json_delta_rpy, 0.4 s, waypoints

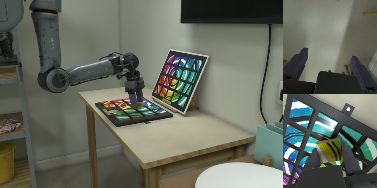R 81 -619 868, 1 -16 -99, -59 79 -14, 49. L 457 -78 967, 0 0 -100, 0 -100 0, 94. Base. Camera -1032 -129 1246, 88 -40 -26, -42 -91 -1

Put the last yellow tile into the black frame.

{"right": {"position": {"x": 77.2, "y": 69.5, "z": -8.3}, "rotation": {"roll": 7.0, "pitch": -1.5, "yaw": -28.9}, "grip": 0.46}, "left": {"position": {"x": -0.4, "y": 0.0, "z": 0.1}, "rotation": {"roll": -0.1, "pitch": 0.0, "yaw": 0.0}}, "base": {"forward": 0.0, "left": -0.1, "turn_left": 0.0}}
